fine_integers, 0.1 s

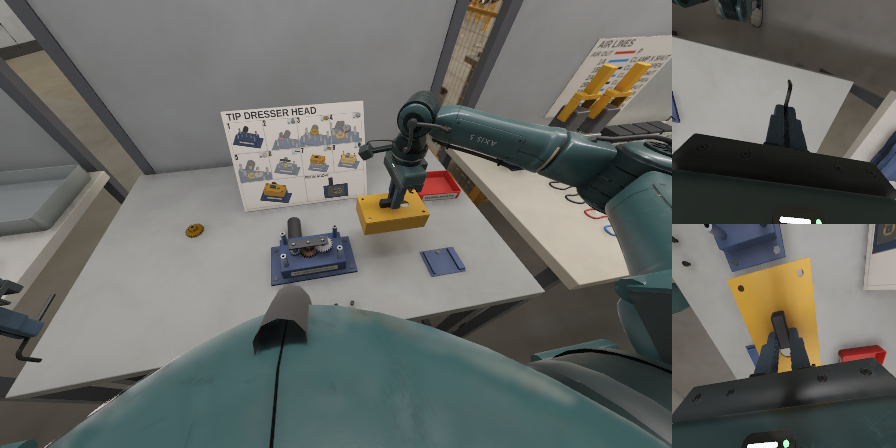R 473 -223 1014, 0 1 -100, 100 0 0, 16. L 277 422 1048, 0 0 -100, -1 100 0, 4. Base. Head -10 50. Camera 105 -14 1399, 63 -11 -77, -17 -99 0
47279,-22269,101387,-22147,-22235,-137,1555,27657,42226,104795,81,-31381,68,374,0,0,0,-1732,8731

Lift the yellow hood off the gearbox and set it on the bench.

47445,-22904,97649,-22169,-22235,-111,0,27665,42265,104817,79,-31380,64,24,-2,-8,0,-1749,8720
